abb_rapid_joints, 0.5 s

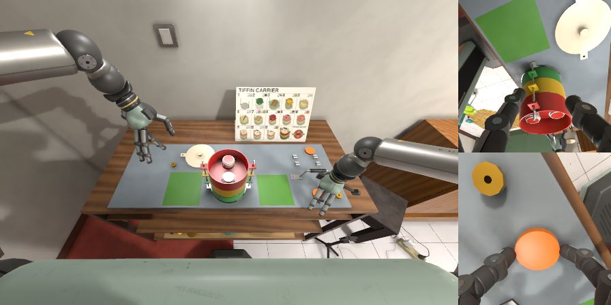R joints 90 70 -121 108 -60 -9 -25, 418 -412 30, 1 -1 -100, -86 50 -1, 48, tips 0 -30 145, 23 97 134, 0 35 146, -23 96 134. L joints 124 51 -125 103 -64 37 -61, 509 236 283, -10 -36 -93, 90 -42 6, 45, tips 0 44 145, 23 -92 137, 0 -18 157, -23 -92 137. Torso joints 801. Base. Head 0 52. Camera 129 0 701, 61 0 -79, 0 -100 0
T_ROB_R: MoveAbsJ [90.4,70.2,-120.8,107.7,-60.2,-9.5,-24.5], vmax, fine, tool0;
T_ROB_R: g_MoveTo 47.7;
T_ROB_R: Set_thumb [0.0,-30.3,144.7];
T_ROB_R: Set_index [23.0,96.9,133.9];
T_ROB_R: Set_middle [0.0,35.1,146.1];
T_ROB_R: Set_ring [-23.0,96.4,134.4];
T_ROB_L: MoveAbsJ [124.1,50.7,-124.8,103.0,-64.0,36.6,-61.4], vmax, fine, tool0;
T_ROB_L: g_MoveTo 44.8;
T_ROB_L: Set_thumb [0.0,44.5,145.0];
T_ROB_L: Set_index [23.0,-92.4,137.0];
T_ROB_L: Set_middle [0.0,-18.0,156.9];
T_ROB_L: Set_ring [-23.0,-92.3,136.6];
Set_torso [801.1];
Set_base [0.0,0.0,0.0];
Set_head [-0.1,52.0];

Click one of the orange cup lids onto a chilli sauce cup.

T_ROB_R: MoveAbsJ [92.0,71.4,-120.0,109.4,-62.6,-9.4,-23.9], vmax, fine, tool0;
T_ROB_R: g_MoveTo 32.3;
T_ROB_R: Set_thumb [0.0,-27.3,144.0];
T_ROB_R: Set_index [23.0,92.9,136.7];
T_ROB_R: Set_middle [0.0,28.6,145.5];
T_ROB_R: Set_ring [-23.0,95.0,135.2];
T_ROB_L: MoveAbsJ [124.2,50.8,-124.8,103.1,-64.0,36.6,-61.4], vmax, fine, tool0;
T_ROB_L: Set_thumb [0.0,44.8,145.3];
T_ROB_L: Set_index [23.0,-92.2,137.0];
T_ROB_L: Set_middle [0.0,-18.4,157.1];
T_ROB_L: Set_ring [-23.0,-91.9,137.3];
Set_head [0.0,52.0];
